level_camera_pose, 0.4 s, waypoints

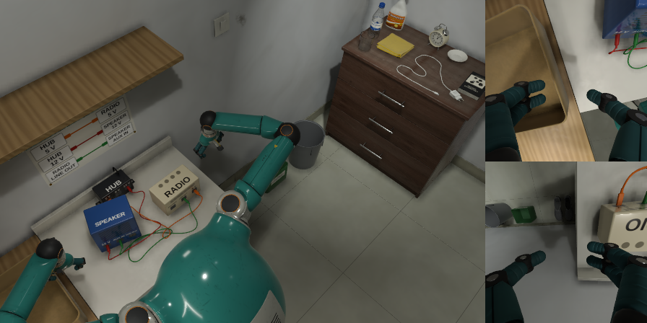R -142 1363 1108, -7 97 21, -74 9 -67, 59, tips 0 -39 137, 12 38 139, -12 38 139. L -607 1351 557, -17 98 13, 92 11 39, 60, tips 0 39 137, 12 -38 139, -12 -38 138. Base. Camera 1553, 0 80 61, 100 0 0
R465841527493597521426509433059t500500500i500500500m500500500 L348838389483598513592511539060t500500500i500500500m500500500 B500500500

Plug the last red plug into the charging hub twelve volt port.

done
